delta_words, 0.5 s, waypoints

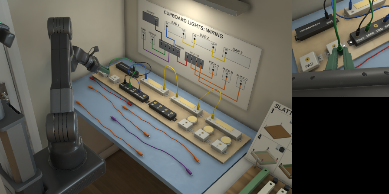R -208 1127 1687, 71 66 26, 35 0 -94, 11. Camera 1233, 1 61 79, 100 -1 0

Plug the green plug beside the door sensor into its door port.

R right 32 down 27 away 35 tipaway 2 tipright 5 close 11
